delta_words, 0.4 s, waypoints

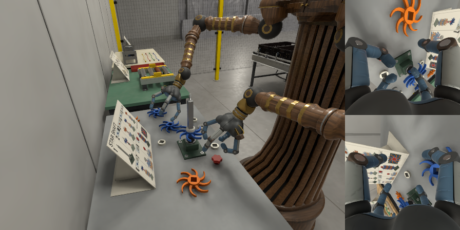R -99 532 1028, -55 68 -48, 83 51 -22, 127, tips 0 -68 179, 80 0 179, 0 79 179, -67 0 179. L 154 548 694, -55 84 0, -59 -39 -70, 83, tips 0 68 179, 34 0 132, 0 -34 132, -50 0 168. Base. Camera 669, -3 48 88, 100 6 0

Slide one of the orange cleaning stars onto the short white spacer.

R right 0 open 1i500500500m500500500r500500500 L left 34 down 49 near 100 tipright 8 close 1t500499500i501500500m500500500r491500507 B500500500
